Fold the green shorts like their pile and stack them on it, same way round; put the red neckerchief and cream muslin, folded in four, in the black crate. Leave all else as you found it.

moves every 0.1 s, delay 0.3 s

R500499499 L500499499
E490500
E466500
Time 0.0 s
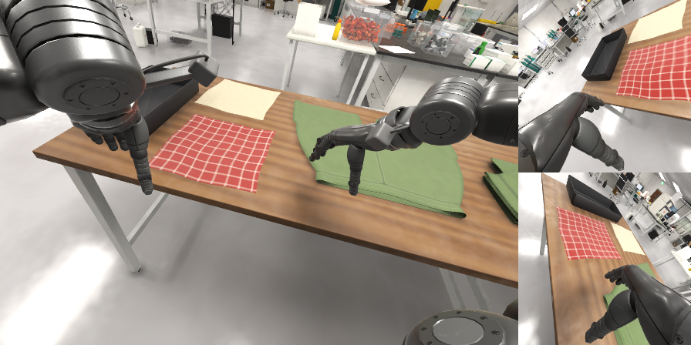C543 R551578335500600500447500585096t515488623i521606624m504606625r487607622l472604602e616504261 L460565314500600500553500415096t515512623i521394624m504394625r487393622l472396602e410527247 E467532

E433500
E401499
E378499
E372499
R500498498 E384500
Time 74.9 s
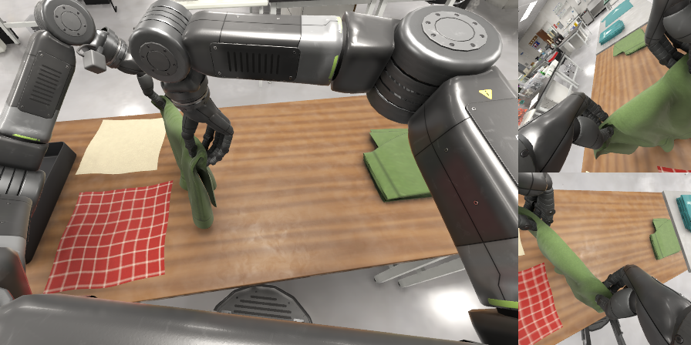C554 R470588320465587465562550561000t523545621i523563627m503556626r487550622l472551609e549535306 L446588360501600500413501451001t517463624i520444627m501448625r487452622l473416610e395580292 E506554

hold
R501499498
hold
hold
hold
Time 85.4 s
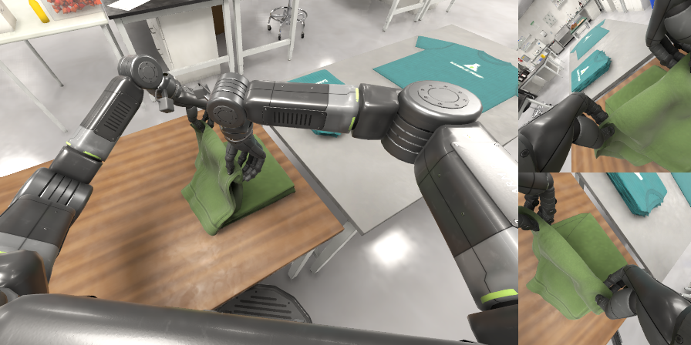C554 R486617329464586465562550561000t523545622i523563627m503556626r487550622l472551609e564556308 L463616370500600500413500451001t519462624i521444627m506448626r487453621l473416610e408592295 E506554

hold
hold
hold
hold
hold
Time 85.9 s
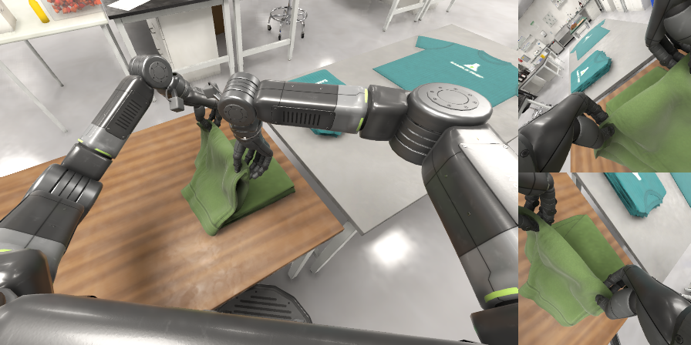C554 R490618331464587465562550561000t523545622i523563627m503556626r487550622l472551609e567557307 L467617372500600500413500451001t519462624i521444627m506448626r487453621l473416610e411592297 E506554

R503500500 L503500500
R505502501 L505502502
R508505503 L507504503
R509506504 L509506504
R511508505 L511508505
R512510506 L512509507
R513510507 L512509507
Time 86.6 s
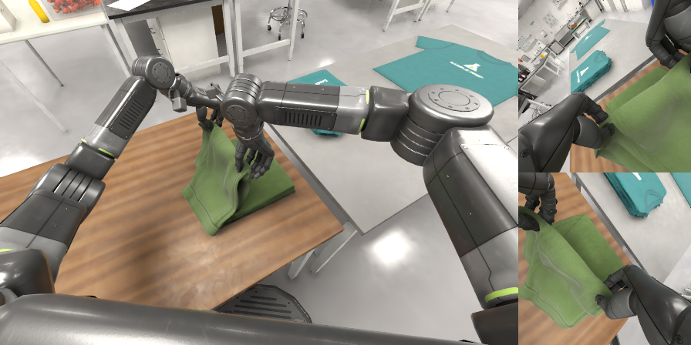C554 R492619332464587465562550561000t523545622i523563627m503556626r487550622l472551609e568558307 L468619373500600500413500451001t519462624i521444627m506448626r487453621l473416610e412592298 E506554

R513510507 L512509506500499500500
R513510506 L513510506
R512510505 L513510506
R512510506501500500500 L513510506
R513510506 L512509506
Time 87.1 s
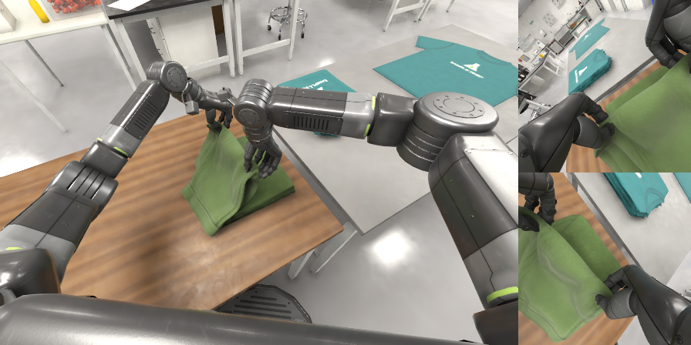C554 R498624336464586465562550561000t523545622i523563627m503556626r487550622l472551609e572561306 L474624377500600500413500450001t519462624i521444627m506448626r487453621l473416610e419593300 E506554

R514511506 L513510506
R513511506 L513510507
R513511506 L513510506
R513510506 L512509506
R513510506e504503499 L513510506
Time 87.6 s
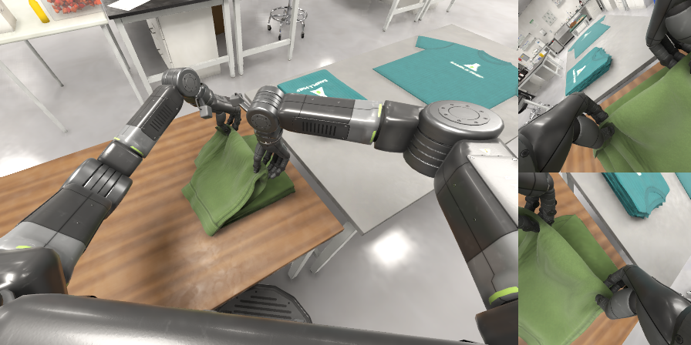C554 R503630339464587465562550561000t523545622i523563627m503556626r487550622l472551609e575563305 L479630380500600500413500450001t519462624i521444627m506448626r487453621l473416610e424594302 E506554

R512510505e504502499 L513510506
R513510505 L513510505
R513510506 L512509506
R513511506 L513510506
R512511505 L512510506
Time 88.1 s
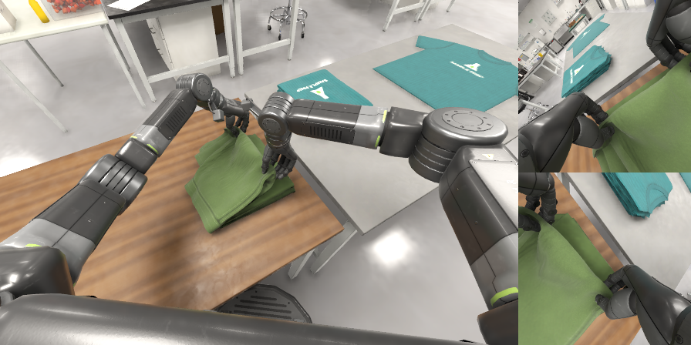C554 R509636343464587465561550561000t523545622i523563627m503556626r487550622l472551609e578565304 L486636384500600500413500450001t519462624i521444627m506448626r487453621l473416610e432593305 E506554

R512510505 L511509504
R510508504 L510507504
R508506503 L508505503
R506504502 L506503502
L503501500
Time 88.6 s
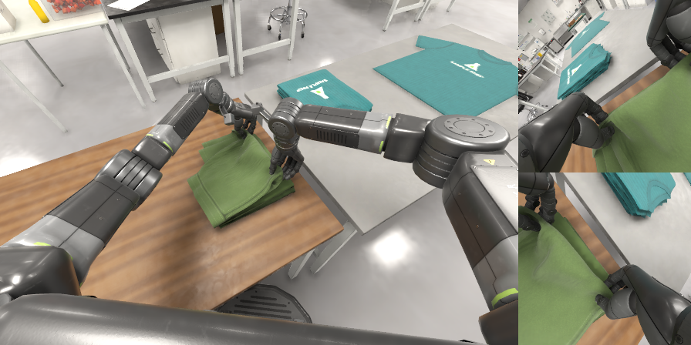C554 R515642346464587465561550561000t523545622i523563627m503556626r487550622l472551609e580568303 L491642387500600500413500450001t519462624i521444627m506448626r487453621l473416610e439592307 E506554

L501500499
hold
Lm499514492
hold
R501499499 L501499499
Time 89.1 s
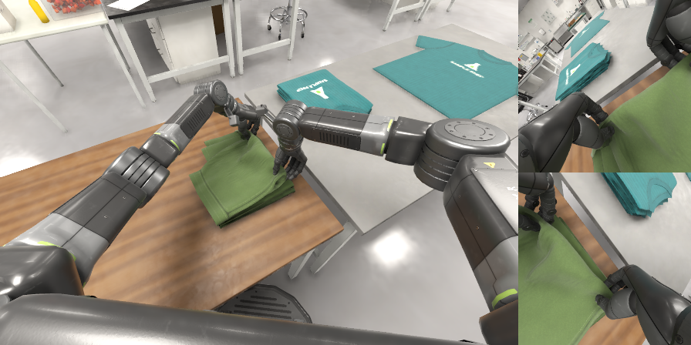C554 R517643347464587465562550561000t523545622i523563627m503556626r487550622l472551609e580569303 L493643388500600500413500450001t519462624i521444627m506448626r487453621l473416610e441592307 E506554

L502499500i498528487m503513493
R502501500 L503500500
R503502500 L504501500
R505502500 L505502501
R506502500 L506502502t502460478m504513493
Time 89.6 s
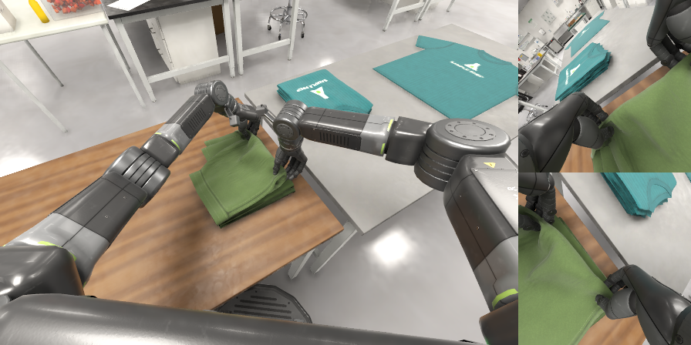C554 R517644347464587465562550561000t523545622i523563627m503556626r487550622l472551609e581569303 L494644388500600500413500450001t519462624i521445627m501448626r487453621l473416610e442591307 E506554

R506503500 L507502502
R505503500 L508503501
R505503500 L507503501
R505503500 L505503501i497529486
R504502499499500499500 L505501501
